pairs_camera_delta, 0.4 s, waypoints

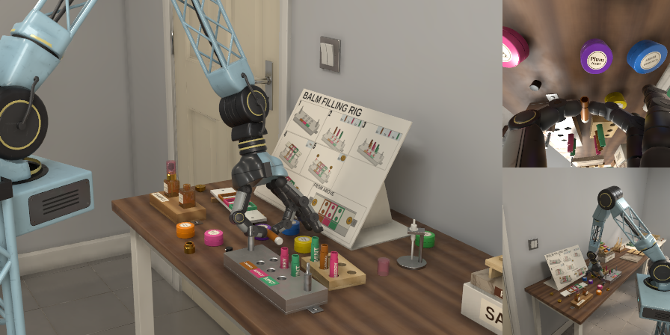R 42 142 1623, 21 98 -1, 92 -19 33, 9, tips 0 -19 158, 30 104 172, 0 13 160, -30 95 176. Base. Camera 1452, 0 -96 -30

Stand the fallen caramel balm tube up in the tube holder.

position x=+17 y=-51 z=-63 rotation rx=-0.1 ry=+0.0 rz=+0.1 grip=-9 thumb thumb_x=+0 thumb_y=+2 thumb_z=-1 index index_x=+0 index_y=-1 index_z=+0 middle middle_x=+0 middle_y=-5 middle_z=-2 ring ring_x=+0 ring_y=+8 ring_z=-4 | base forward=+0 left=+0 turn_left=+0.0
